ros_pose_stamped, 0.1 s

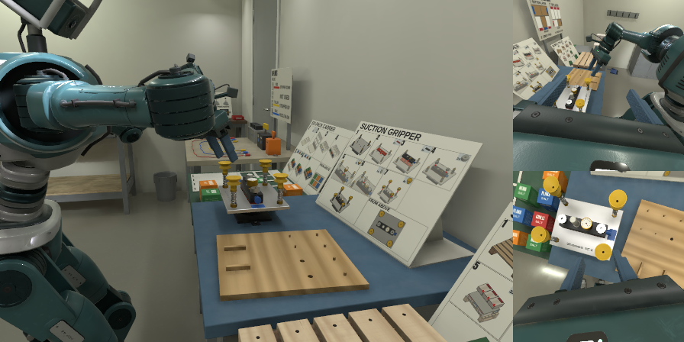R 419 -177 205, 46 9 -88, 22 -98 1, 52. L 434 126 351, -15 -96 -22, -97 18 -14, 110. Base. Camera 106 -963 386, 44 86 -26, 89 -45 1
right_pose: {position: {x: 0.4188, y: -0.1770, z: 0.2046}, orientation: {x: -0.965, y: -0.110, z: -0.239, w: 0.020}}
right_gripper: {position: 0.0518}
left_pose: {position: {x: 0.4341, y: 0.1255, z: 0.3508}, orientation: {x: 0.462, y: -0.628, z: 0.441, w: 0.445}}
left_gripper: {position: 0.1100}
base: {forward: 0.0000, left: 0.0000, turn_left: 0.000}

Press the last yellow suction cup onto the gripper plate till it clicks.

right_pose: {position: {x: 0.3863, y: -0.1683, z: 0.2336}, orientation: {x: -0.965, y: -0.109, z: -0.238, w: 0.019}}
right_gripper: {position: 0.0802}
left_pose: {position: {x: 0.4340, y: 0.1255, z: 0.3506}, orientation: {x: 0.462, y: -0.628, z: 0.441, w: 0.445}}
base: {forward: -0.0002, left: -0.0001, turn_left: 0.000}
